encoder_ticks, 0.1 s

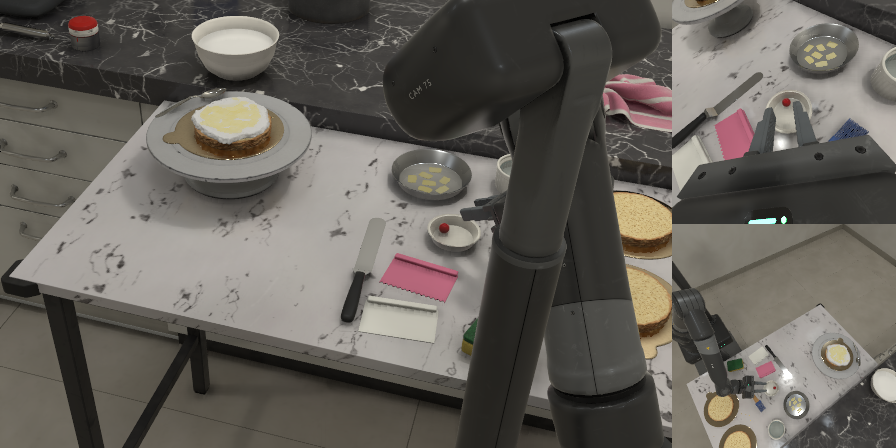R joints -47 30 -45 124 -75 -59 -134, 590 229 84, 41 71 -57, 87 -49 2, 27. Camera -585 163 944, 76 20 -62, 27 -96 3
1512,2389,1534,3453,1198,1381,528,27

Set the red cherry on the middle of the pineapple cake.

1536,2429,1554,3429,1229,1360,522,27
